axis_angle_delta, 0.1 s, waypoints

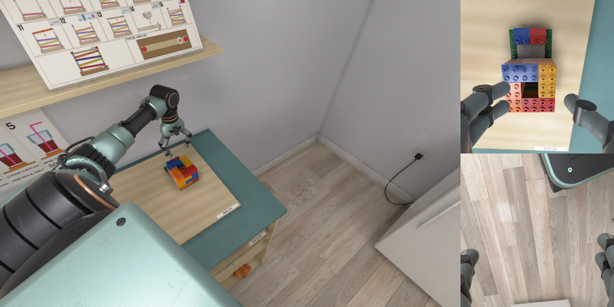R 248 -332 743, 0 0 -100, 34 94 0, 126, tips 0 -75 146, 12 74 147, -12 74 147. L 445 587 978, 0 0 -100, 96 -28 0, 59, tips 0 39 146, 12 -38 147, -12 -38 147. Base. Head 39 48. Camera 114 51 1597, 53 42 -74, 63 -78 0

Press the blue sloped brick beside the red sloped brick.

done
